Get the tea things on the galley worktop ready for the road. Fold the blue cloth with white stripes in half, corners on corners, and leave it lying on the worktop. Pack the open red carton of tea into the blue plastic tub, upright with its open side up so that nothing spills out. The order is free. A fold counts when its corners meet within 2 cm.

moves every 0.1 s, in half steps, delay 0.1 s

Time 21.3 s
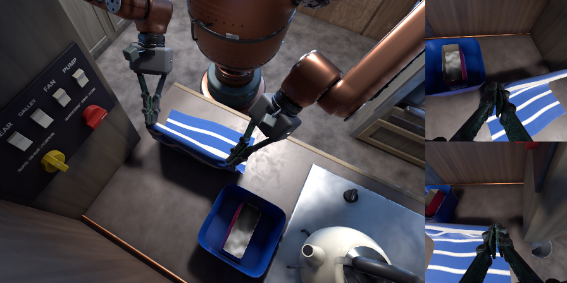C566 R458649336490573433401500514003e393606430 L513649306448578465444500583001e616565372

L502498502
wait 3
R505508511504500499500 L507508513
R510518524510500498500 L515518529
R520536543516500496500 L525532554
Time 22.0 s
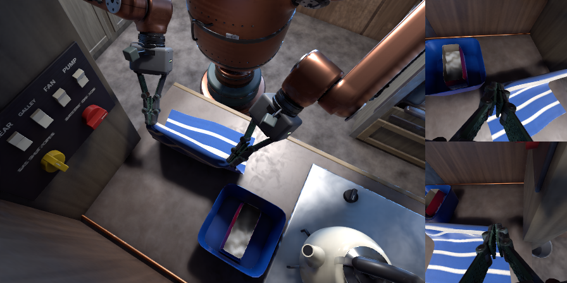C566 R458649336490574433401500514003e393607430 L514649306449578465444500583001e617565373

R525548554518500498500 L533542570
R528560561518500498500 L537552580
R528564561516500498500 L537560580
R526566560 L534564576
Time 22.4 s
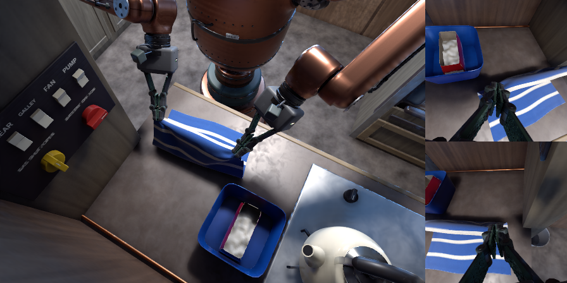C566 R462657345492580441401500514003e393610429 L519656318448578465443500582001e622563378

R525566556508500500500 L533564570500500498500
R522568552 L530566567
R521564546 L529564563
R517556539 L525560556
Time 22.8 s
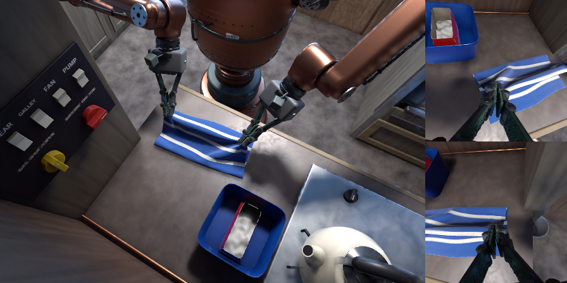C566 R467669354492582444401500514003e393615429 L524667329448578464443500582001e617557381

R513546532e500518500 L519552547502500500500e438468498
R509538522 L516542533e460486489
R506534519 L514536524e482502484
R505530513 L512532516e494512481
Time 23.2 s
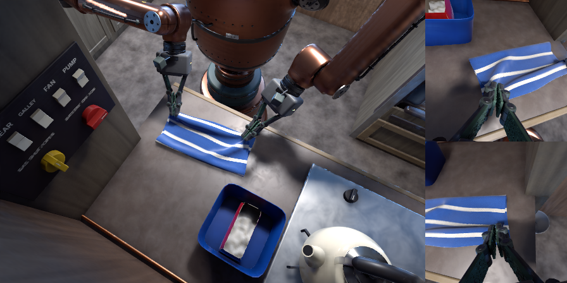C566 R469677359492583444401500514003e393618428 L528676337448578465443500582001e608554380

R505526511 L507530513e497516480
R501518506 L504520507e499512486
Le500508492
Le502502498
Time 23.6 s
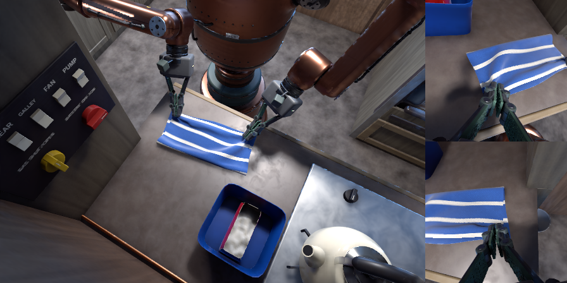C566 R470681360492583444401500514003e394620428 L529681339448578465443500582001e608555377

Le500500500
Le500500500
L500500500e500500500
Le500500500
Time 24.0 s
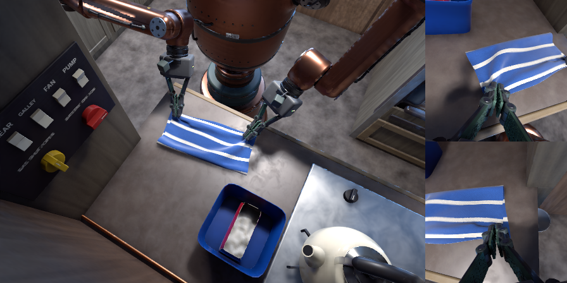C566 R470681361492583444401500514003e394620428 L529681339448578465443500583001e608556377

Le500500500
Le500500502
Le500500502
Le500500502
Le500498500
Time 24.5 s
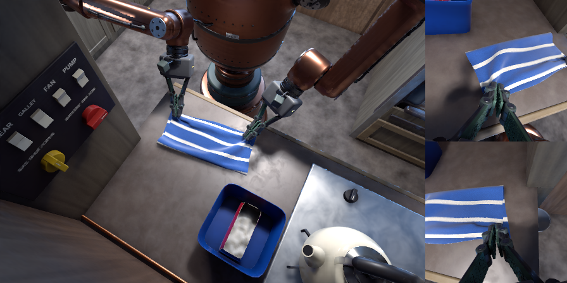C566 R470681361492583444401500514003e394620428 L529681339448578465444500583001e608556377

Le498498500
Le498498500
Le498498500
Le500500500
hold
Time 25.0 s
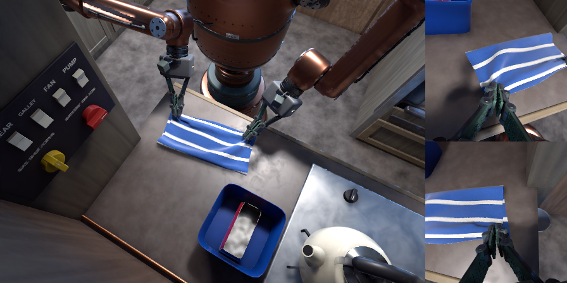C566 R470681361492583444401500514003e394620428 L529681339448578465443500582001e608556377

hold
hold
R498494502 L500494502
R498490502 L503490503
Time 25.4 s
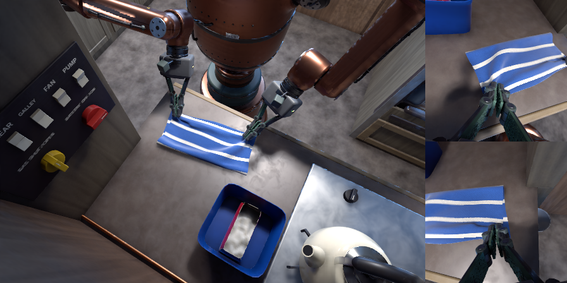C566 R470681361492583444401500514003e394620428 L529681339448578465444500583001e608556377

L504490507
R498494502 L506494507e502494510
R498502502 L506502507e498498502
R497508503500500500509 L505508503500500498511e499504496
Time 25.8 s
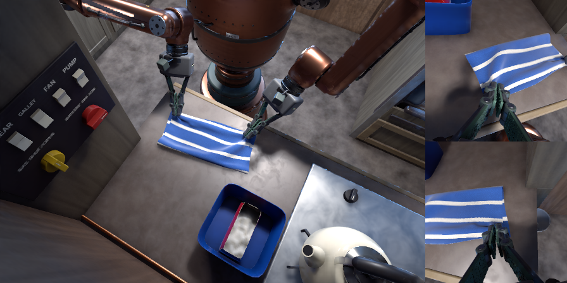C566 R470680361492583444401500514003e393619428 L529680340448578465443500582001e609555379

R494510501 L504510499e503508493
R490508502500500500517 L507508494500498500520e509510494
R488502503 L506502492e512508497
R488500503500500500514 L508500490498500500519e514508499
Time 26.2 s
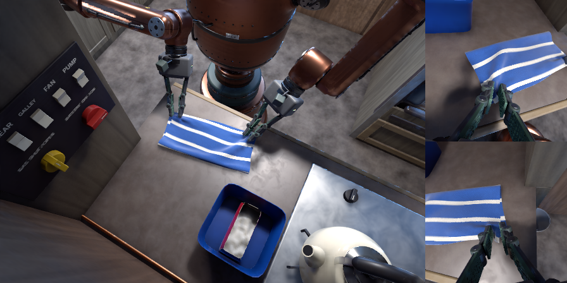C566 R468681361492583444401500514022e392620430 L530681339449578465443500582021e610556378

R488498503 L506498490
R488496503 L506496490
R490482502 L505480493500500500500
R495464505 L508462500
